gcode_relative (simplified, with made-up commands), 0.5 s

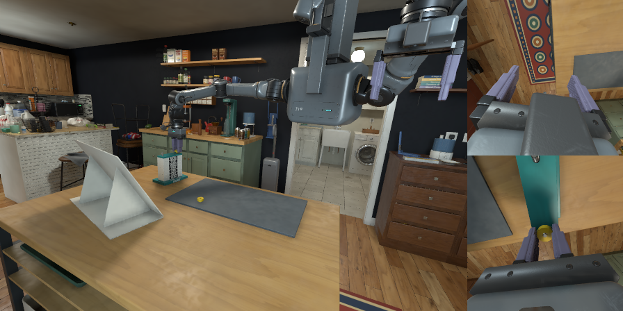R 430 -621 172, 0 0 -100, 25 -97 0, 28. L 542 374 470, 0 0 -100, 0 -100 0, 94. Base. Camera 1086 425 432, -72 -66 -23, -68 73 5

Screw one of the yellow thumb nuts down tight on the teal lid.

T1 G91 G1 X-0.2 Y0.2 Z-0.3 A0.0 B0.0 C-56.2 S18.5
